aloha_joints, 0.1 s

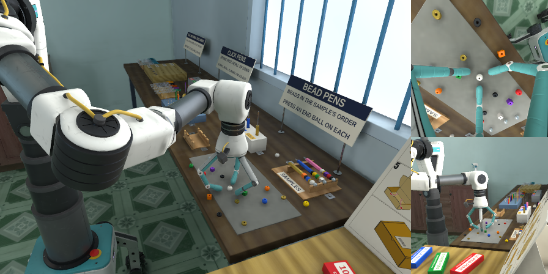R joints 55 52 -69 109 66 -88 -63, 539 -264 -17, 0 0 -100, -45 90 0, 43, tips 0 -28 168, 24 14 167, -24 14 168. Torso joints 345. Base. Camera 332 -883 506, 19 87 -46, 98 -22 0
[0.958, 0.902, -1.204, 1.896, 1.143, -1.544, -1.105, 0.24, 0.000, -0.028, 0.168, 0.024, 0.014, 0.167, -0.024, 0.014, 0.168, 0.345, 0.000, 0.000, 0.000]

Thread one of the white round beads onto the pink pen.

[0.951, 0.898, -1.208, 1.889, 1.133, -1.534, -1.107, 0.24, 0.000, -0.028, 0.167, 0.023, 0.014, 0.167, -0.024, 0.014, 0.168, 0.345, 0.000, 0.000, 0.000]
